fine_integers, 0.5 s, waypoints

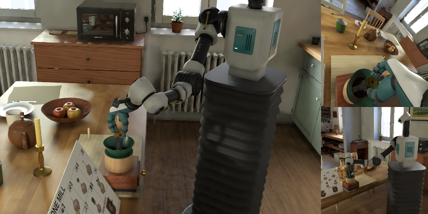R 562 -283 242, 1 1 -100, -19 -98 -1, 34, tips 14 21 124, 24 70 125, 6 70 125, -11 43 56, -22 42 51. Base. Camera 1534 465 902, -79 -46 -41, -52 85 4
56245,-28270,24194,-31203,3033,-85,3382,1447,2088,12413,2405,6986,12486,562,6954,12490,-1052,4263,5579,-2213,4177,5073,0,0,0

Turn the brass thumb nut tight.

56297,-28224,24109,-28292,-13636,-80,4060,1444,1911,12413,2404,7431,12492,662,7469,12496,-1048,4030,6350,-2191,4001,5777,1,2,3
